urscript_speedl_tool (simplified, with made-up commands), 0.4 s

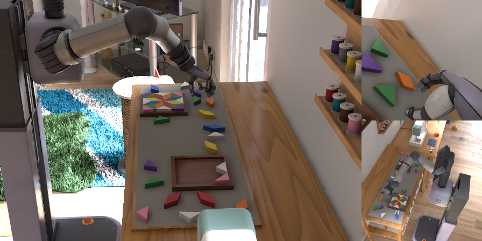R 67 775 1798, 0 100 -1, 100 0 0, 42, tips 13 12 104, 20 66 105, 5 66 106, -8 34 55. Base. Camera 839, 0 44 90, 100 1 0

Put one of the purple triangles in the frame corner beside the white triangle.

speedl(in_tool([0.187, -0.017, 0.018, -0.01, 0.01, 0.02]), a=5)
rq_move(123)
set_thumb([0.000, 0.000, 0.000])
set_index([0.000, 0.000, 0.000])
set_middle([0.000, 0.000, 0.000])
set_ring([0.000, 0.000, 0.000])
set_base([0.000, 0.000, 0.000])
